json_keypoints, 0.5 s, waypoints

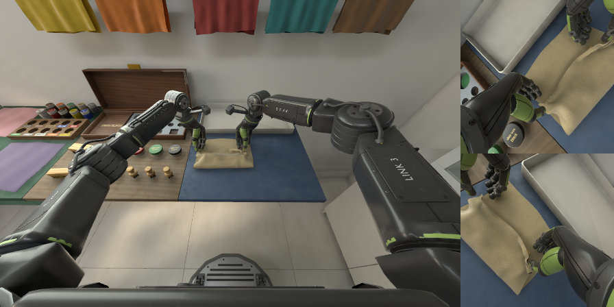R 573 -52 831, -48 0 -88, 83 31 -46, 25, tips 15 27 124, 21 69 126, 4 67 126, -12 67 122, -28 69 109. L 575 141 829, -49 1 -87, -83 31 47, 24, tips 15 -27 124, 21 -66 126, 4 -66 126, -13 -66 121, -28 -69 109. Base. Head 0 49. Camera 103 1 1329, 66 0 -75, 0 -100 0
{"right": {"points": [631.1, -51.7, 936.4, 554.2, -59.0, 841.8, 591.9, -44.8, 820.9], "thumb": [14.8, 27.4, 124.4], "index": [20.8, 69.0, 125.7], "middle": [4.4, 66.6, 125.8], "ring": [-12.4, 66.7, 121.6], "little": [-27.6, 68.8, 109.2]}, "left": {"points": [633.6, 139.2, 933.8, 556.6, 147.3, 839.6, 592.9, 133.8, 819.0], "thumb": [14.8, -27.4, 124.5], "index": [21.3, -66.2, 125.6], "middle": [4.1, -66.4, 125.6], "ring": [-12.7, -66.4, 121.4], "little": [-28.0, -68.8, 109.3]}, "base": [0.0, 0.0, 0.000], "head": [0.002, 0.850]}

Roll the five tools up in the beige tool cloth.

{"right": {"points": [630.6, -53.9, 946.2, 574.3, -61.1, 838.1, 614.7, -46.9, 825.4], "thumb": [14.8, 27.3, 124.4], "index": [20.8, 66.7, 125.8], "middle": [4.4, 66.7, 125.7], "ring": [-12.4, 66.9, 122.0], "little": [-27.2, 69.3, 109.1]}, "left": {"points": [633.9, 139.9, 943.4, 577.0, 148.0, 835.8, 616.8, 134.4, 822.7], "thumb": [14.8, -27.5, 124.4], "index": [20.9, -66.3, 125.3], "middle": [4.1, -66.4, 125.5], "ring": [-12.6, -66.5, 121.3], "little": [-27.9, -68.9, 109.3]}, "base": [-0.1, 0.0, 0.000]}
